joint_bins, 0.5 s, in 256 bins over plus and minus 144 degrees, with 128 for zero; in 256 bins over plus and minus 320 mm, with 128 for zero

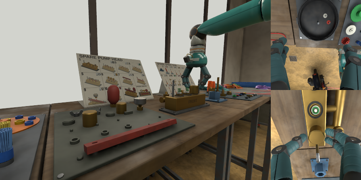R joints 84 113 -56 83 108 -87 -4, 454 -588 93, 2 0 -100, 100 0 2, 42, tips 0 -30 146, 12 29 147, -12 29 146. L joints 64 130 -28 101 -56 90 -81, 400 484 192, 0 0 -100, 0 -100 0, 126, tips 0 75 145, 12 -74 147, -12 -74 147. Torso joints 309. Base. Head -34 6. Camera 162 -52 128, 82 -56 -10, -57 -82 0

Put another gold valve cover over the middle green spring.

132 125 135 132 125 119 140 87 128 127 128 128 129 128 128 129 128 128 128 128 128 128 128 128 255 128 128 128 128 128 128 128 128 128 128 128 128 128 128 128
